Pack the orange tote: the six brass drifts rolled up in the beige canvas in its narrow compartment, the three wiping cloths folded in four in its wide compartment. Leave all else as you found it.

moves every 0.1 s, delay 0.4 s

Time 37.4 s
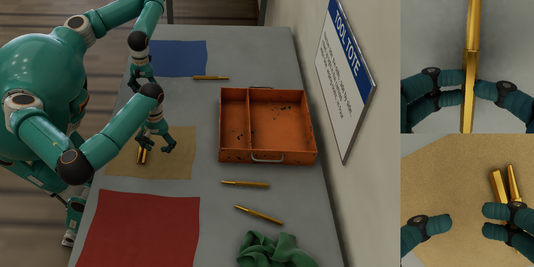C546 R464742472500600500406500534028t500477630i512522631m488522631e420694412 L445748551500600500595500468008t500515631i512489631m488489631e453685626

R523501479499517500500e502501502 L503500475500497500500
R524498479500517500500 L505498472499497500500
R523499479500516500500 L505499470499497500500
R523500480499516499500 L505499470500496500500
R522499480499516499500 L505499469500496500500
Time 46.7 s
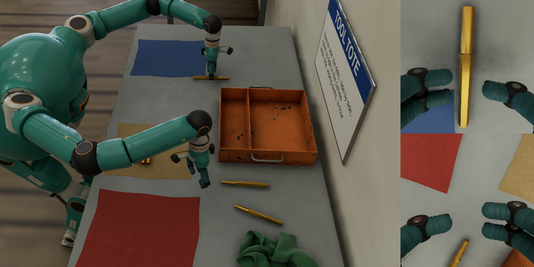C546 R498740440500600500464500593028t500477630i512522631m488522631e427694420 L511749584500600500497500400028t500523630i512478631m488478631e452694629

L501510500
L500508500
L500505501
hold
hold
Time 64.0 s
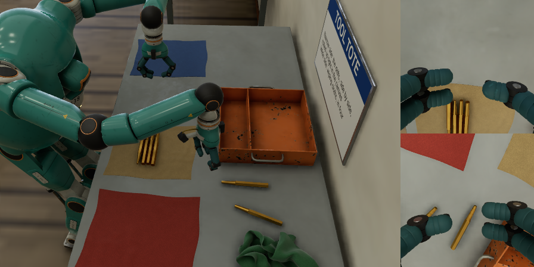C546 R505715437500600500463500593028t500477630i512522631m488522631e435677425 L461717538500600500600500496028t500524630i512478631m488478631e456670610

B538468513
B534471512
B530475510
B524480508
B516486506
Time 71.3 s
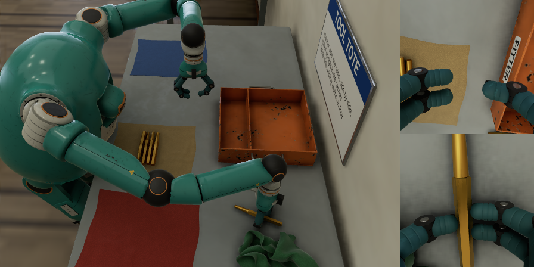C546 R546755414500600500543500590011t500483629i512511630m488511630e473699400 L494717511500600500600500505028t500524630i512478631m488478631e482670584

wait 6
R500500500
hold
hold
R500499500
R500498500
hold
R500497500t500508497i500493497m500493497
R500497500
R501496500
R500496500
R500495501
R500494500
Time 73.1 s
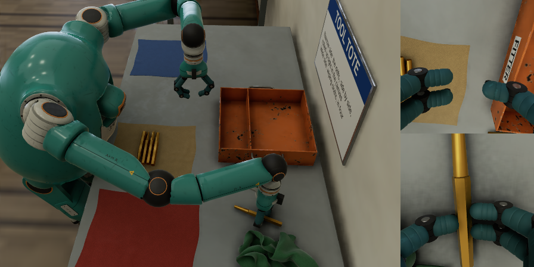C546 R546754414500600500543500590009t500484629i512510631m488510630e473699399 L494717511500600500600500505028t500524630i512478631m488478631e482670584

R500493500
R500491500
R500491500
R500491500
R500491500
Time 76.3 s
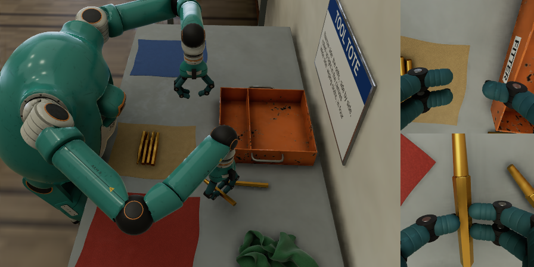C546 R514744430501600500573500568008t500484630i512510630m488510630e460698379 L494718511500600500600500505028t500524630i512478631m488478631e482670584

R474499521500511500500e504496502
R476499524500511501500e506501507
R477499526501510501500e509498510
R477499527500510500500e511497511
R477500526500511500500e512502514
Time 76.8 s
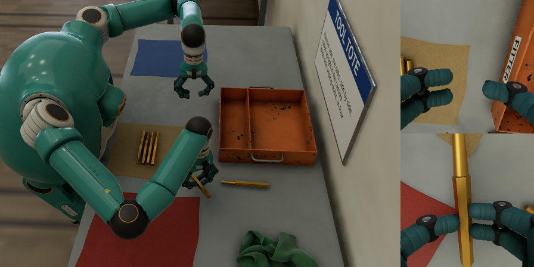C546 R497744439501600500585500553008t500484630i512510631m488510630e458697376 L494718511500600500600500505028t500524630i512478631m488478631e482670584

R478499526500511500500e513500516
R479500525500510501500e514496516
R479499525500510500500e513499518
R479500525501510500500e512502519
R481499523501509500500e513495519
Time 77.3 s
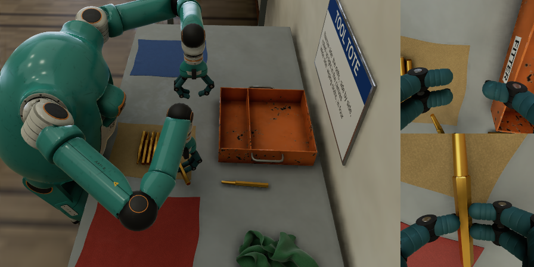C546 R486744451500600500593500537008t500484630i512510631m488510630e463697382 L494718511500600500600500505028t500524630i512478631m488478631e482670584

R482500521500508500500t500508495i500493496e513495519
R483500520500508500500
R484500519500508500500
R485499518500507500500e509498519
R486499516501506501500e509491517
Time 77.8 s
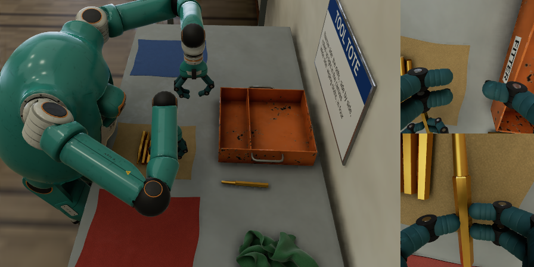C546 R473744466500600500598500517008t500484630i512510631m488510630e470696392 L494718511500600500600500505028t500524630i512478631m488478631e482670584

R488499515501506501500e508493516
R489501512500505500500
R490501511500504500500
R492502509500503500500
R495504507500503500500
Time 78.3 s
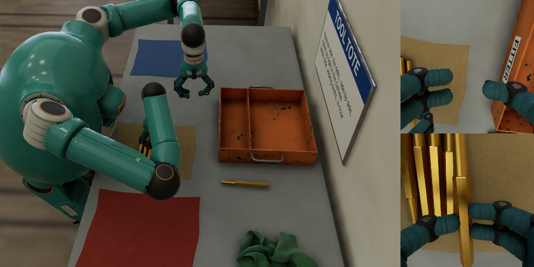C546 R465744476500600500600500504008t500485629i512510631m488510630e476695402 L494717511500600500600500505028t500524630i512478631m488478631e482670584

R497505504
R498506502
R499506501
R499505501
hold
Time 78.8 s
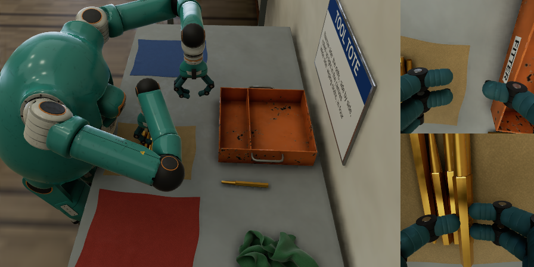C546 R460745481500600500600500497008t500485629i512510631m488510630e478696409 L494717511500600500600500505028t500524630i512478631m488478631e482670584

R500500500
hold
hold
R499501501
R499503501
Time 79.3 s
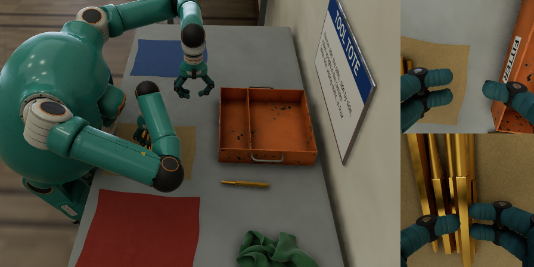C546 R460748482500600500600500496008t500485629i512510631m488510630e477698410 L494717511500600500600500505028t500524630i512478631m488478631e482670584

R499504501
R500503500
R500502500
R500502500
hold
hold
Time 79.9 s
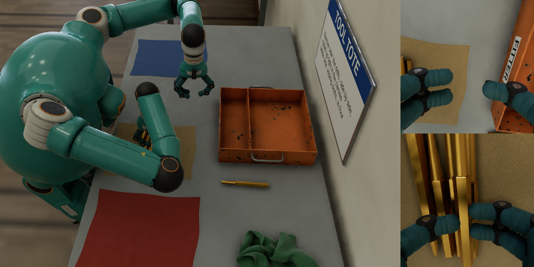C546 R459750482500600500600500496008t500485629i512510631m488510630e477699410 L494717511500600500600500505028t500524630i512478631m488478631e482670584

hold
R500500500t500504498i500496498m500497499
Rt500500501i500499500m500499500
Rt500498500i500502500m500502500
Rt500497500i500503500m500503500
Rt500496499i500505500m500505500
Rt500493500i500510500m500510500
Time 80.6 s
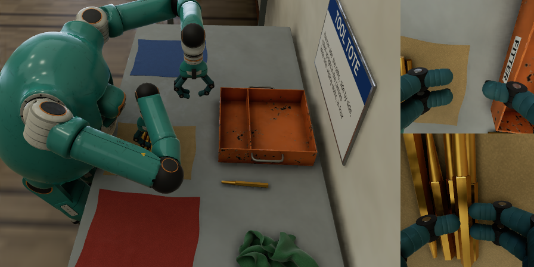C546 R459751482500600500600500496008t500484629i512510631m488510630e477699410 L494717511500600500600500505028t500524630i512478631m488478631e482670584

Rt500495500
Rt500498500
hold
hold
Rt500501500
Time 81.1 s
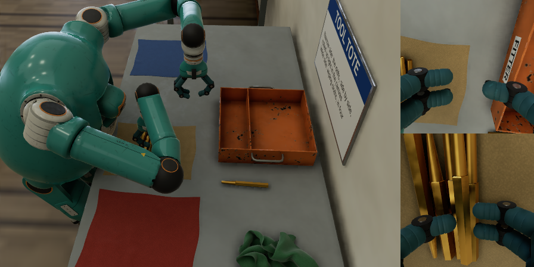C546 R459751482500600500600500496018t500479630i512515631m488515631e477699410 L494717511500600500600500505028t500524630i512478631m488478631e482670584

hold
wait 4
R500495500
R500489499
R502483498500501500500
R506480496500503500500
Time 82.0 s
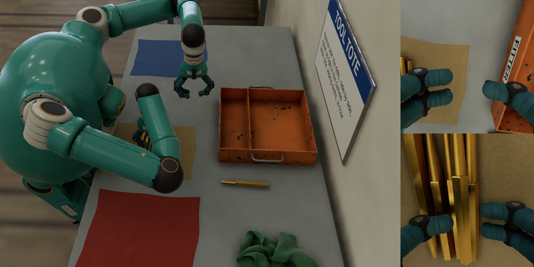C546 R459751482500600500600500496026t500478630i512521631m488521631e477699410 L494717511500600500600500505028t500524630i512478631m488478631e482670584

R513483489500508500500
R519489482500512500500
R524494478500515500500
R527497477500516500500
R527498476499516500500
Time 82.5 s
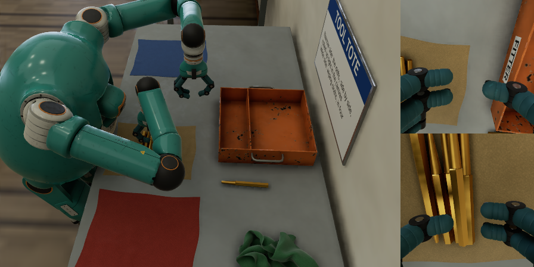C546 R461743481500600500600500493026t500478630i512521631m488521631e478696409 L494717511500600500600500505028t500524630i512478631m488478631e482670584

R527497476499517500500
R527497476500517500500
R527498476500516500500
R526498476500516500500
R527497477500517499500
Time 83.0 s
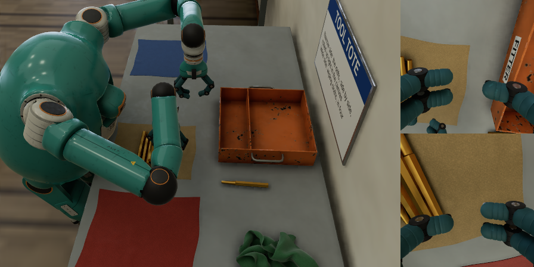C546 R473740470500600500595500468026t500478630i512521631m488521631e474692396 L494718511500600500600500505028t500524630i512478631m488478631e482670584

R527497477499517499500
R527497477499516500500
R526498480500516500500
R525498485500517500500
R524498490500517499500
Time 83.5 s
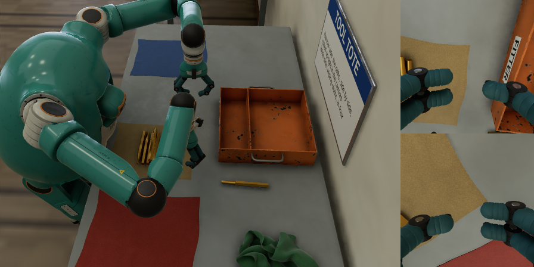C546 R489739456500600500578500438026t500478630i512521631m488521631e468689385 L494717511500600500600500505028t500524630i512478631m488478631e482670584

R524498494500516499500e504495504
R524498496499516500500
R524498496499517500500
R524498496500517499500
R524499495500517499500
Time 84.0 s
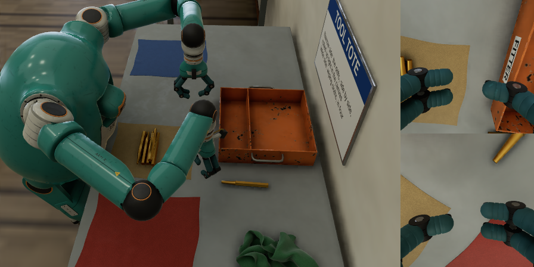C546 R503737447500600501555500417026t500478630i512521631m488521631e466687382 L494717511500600500600500505028t500524630i512478631m488478631e482670584

R524499495500516500500
R524498496500516500500
R524498496500517499500
R524499496499516499500
R523500496499515500500
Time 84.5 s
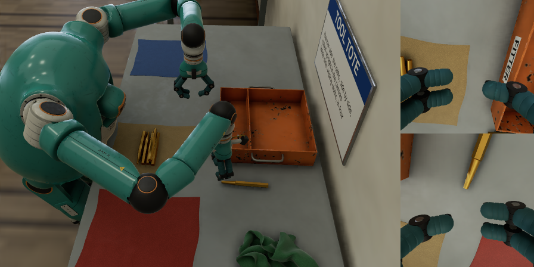C546 R515737445500600500527500404026t500478630i512521631m488521631e469686386 L494717511500600500600500505028t500524630i512478631m488478631e482670584

R521502497500513500500
R519508499500509499500
R517514501500505499500
R514516502
R512516502
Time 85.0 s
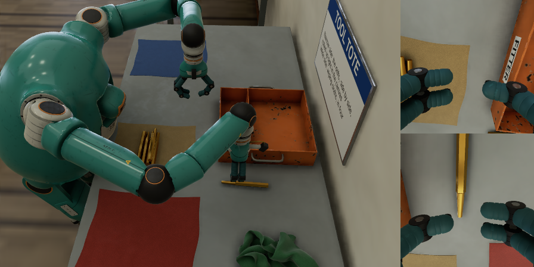C546 R528736443499600500498500400026t500478630i512521631m488521631e473685392 L494717511500600500600500505028t500524630i512478631m488478631e482670584

R509513502
R506509501
hold
hold
R500500499
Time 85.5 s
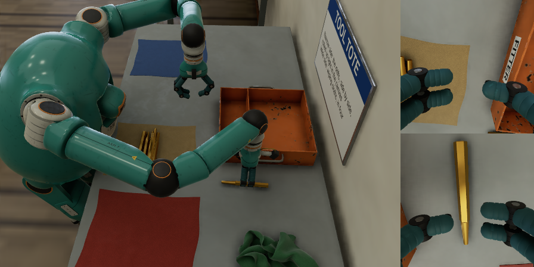C546 R536743443500600500491500400026t500478630i512521631m488521631e476688399 L494717511500600500600500505028t500524630i512478631m488478631e482670584

hold
R500501500
R500504500
R499507501
R499509500
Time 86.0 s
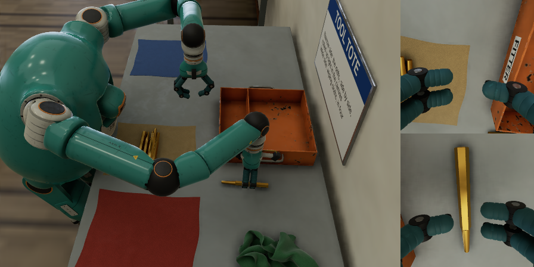C546 R537745443500600500492500400026t500478630i512521631m488521631e476689400 L494717511500600500600500505028t500524630i512478631m488478631e482670584

R499510500500501500500
R499511500
R499511500e499502500
R499511500
R499510500
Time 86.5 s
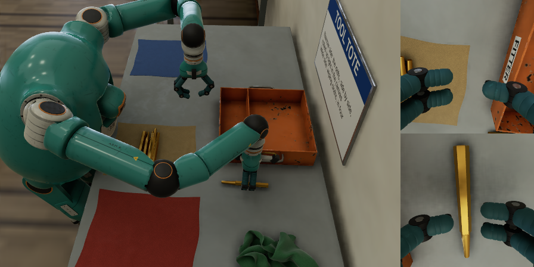C546 R537747443500600500492500400026t500478630i512521631m488521631e476690400 L494717511500600500600500505028t500524630i512478631m488478631e482670584

R499510501
R499507500
R499504500
hold
R500501500
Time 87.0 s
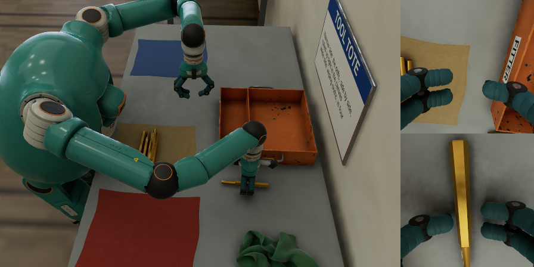C546 R536754443500600500491500400026t500478630i512521631m488521631e475693400 L494718511500600500600500505028t500524630i512478631m488478631e482670584

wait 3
R500501500
R500502500
hold
Ri500501500
hold
hold
Rt500505500i500496500m500495500
R500502501
Ri500496500
Rt500498500i500496500m500495500
Ri500496501
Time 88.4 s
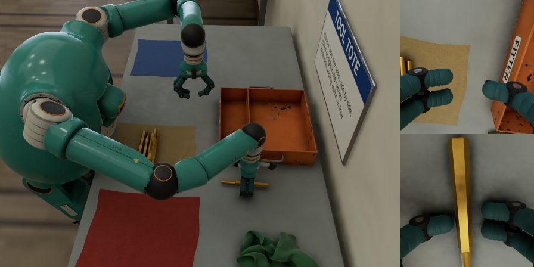C546 R536755443500600500491500400025t500478629i512521630m488521630e475694401 L494718511500600500600500505028t500524630i512478631m488478631e482670584

Ri500496501m500496501
Rt500498501i500496501m500496501
Ri500496501m500496501
Ri500495500m500498500
Ri500495500m500501500
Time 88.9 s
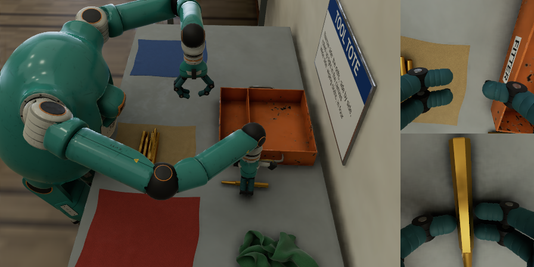C546 R536755444500600500491500400016t500481629i512515630m488513630e475694401 L494717511500600500600500505028t500524630i512478631m488478631e482670584

Rt500502500i500500499m500499500
Rt500505499i500499499m500497499
Rt500508497i500497498m500494497
Rt500509496i500494497m500493497
hold
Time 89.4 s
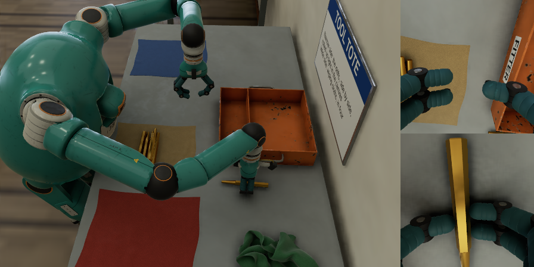C546 R536755443500600500490500400014t500479629i512510630m488511630e475694401 L494717511500600500600500505028t500524630i512478631m488478631e482670584

Rt500508497i500494497m500493497
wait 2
R500501500
hold
R500500500
hold
R500499500
R500498500
R500498500
R500497500
R500496500
R500495500
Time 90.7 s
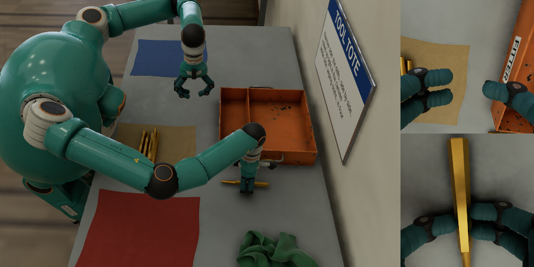C546 R536755444500600500491500400010t500482629i512510630m488510630e475694401 L494717511500600500600500505028t500524630i512478631m488478631e482670584

R500495500
R501494500
R501492500
R500491500
R500491500
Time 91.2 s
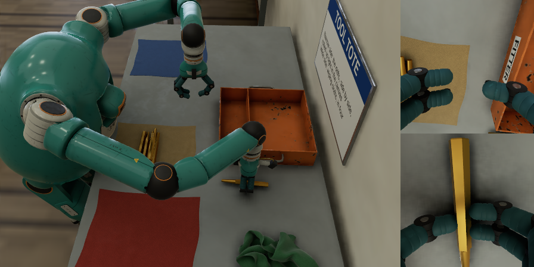C546 R536754444500600500491500400010t500483629i512510630m488509630e475693400 L494717511500600500600500505028t500524630i512478631m488478631e482670584

R500490500t500508495i500494498m500493497
R500490500
R500490500
R500489500
R500489500
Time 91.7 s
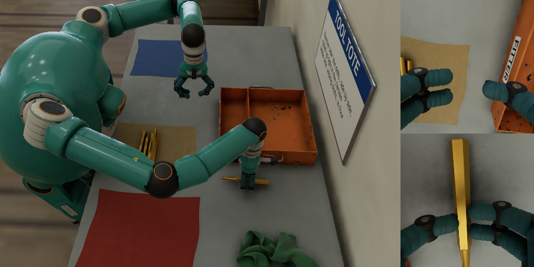C546 R536750444500600500491500400008t500483629i512509630m488509630e476691400 L494717511500600500600500505028t500524630i512478631m488478631e482670584

R500493500
hold
hold
R497500500500499500500
R494500500500498500500
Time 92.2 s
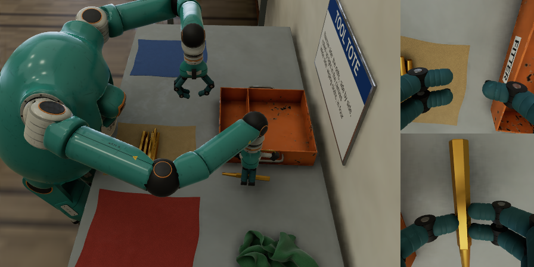C546 R536745444500600500491500400008t500483630i512509631m488508630e476689400 L494717511500600500600500505028t500524630i512478631m488478631e482670584

R491499499500496500500
R489499499500494500500
R487499499500493500500
R485499500500492500500
R481499499500491500500e493497486
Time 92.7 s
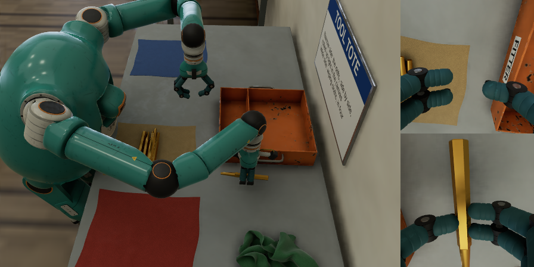C546 R535744444500600500492500400008t500483630i512509631m488508631e476689399 L494717511500600500600500505028t500524630i512478631m488478631e482670584

R479498499500490500500
R476498499500488501500
R473499499501487501500
R471498498501486500500
R469498498500484500500
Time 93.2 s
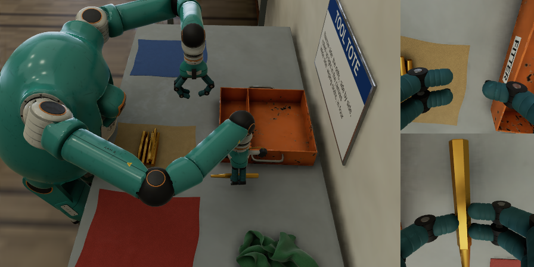C546 R526744443501600500508500400008t500483630i512509631m488508631e473689393 L494717511500600500600500505028t500524630i512478631m488478631e482670584

R468498499500483501500
R467498500500484501500
R468498502500484501500
R469499505500484500500
R472499512500484500500
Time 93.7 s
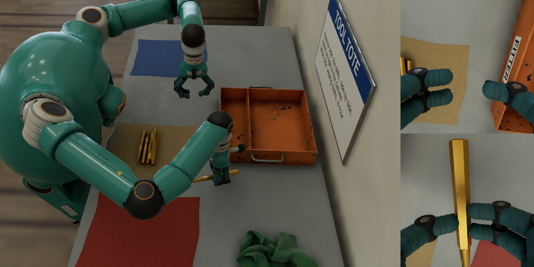C546 R511743443500600500534500406008t500483630i512509631m488508631e467689384 L494717511500600500600500505028t500524630i512478631m488478631e482670584

R475499518500484501500e504499504
R476499523500484501500
R477499524500485501500t500509494m500494497
R477499523500485500500
R476499523501485500500
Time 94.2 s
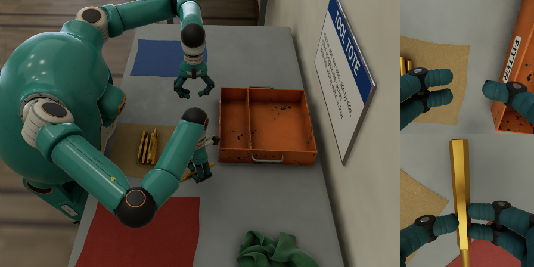C546 R495742446501600500560499420008t500483630i512509631m488508631e463689378 L494717511500600500600500505028t500524630i512478631m488478631e482670584

R476499523501485501500
R477499523500485501500
R478500522500485500500
R478500522500486500500
R479499520500487500500
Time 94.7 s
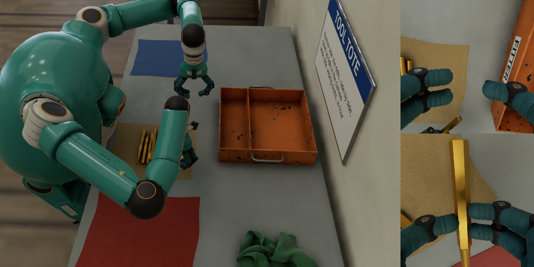C546 R482742459500600500580500440008t500483630i512509631m488508631e467690385 L494717511500600500600500505028t500524630i512478631m488478631e482670584

R480499519501487500500
R482499518501488500500
R483500517500489500500
R484500516500490501500
R484499515500490501500
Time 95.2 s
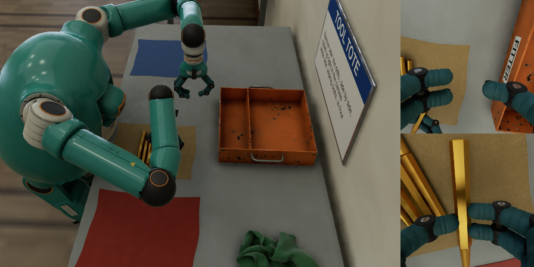C546 R470742470500600500593500463008t500483629i512509631m488508631e473693395 L494717511500600500600500505028t500524630i512478631m488478631e482670584

R486499514500491500500
R487499512500492500500
R489500511500493500500
R490501509501494500500
R492502507501495500500
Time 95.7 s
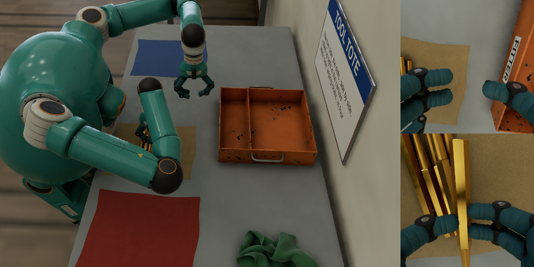C546 R461742479500600500599500483008t500483629i512509631m488508631e477695406 L494717511500600500600500505028t500524630i512478631m488478631e482670584

R495504505500496500500
R497505504
R498505502500499500500
R499505501
R499504500
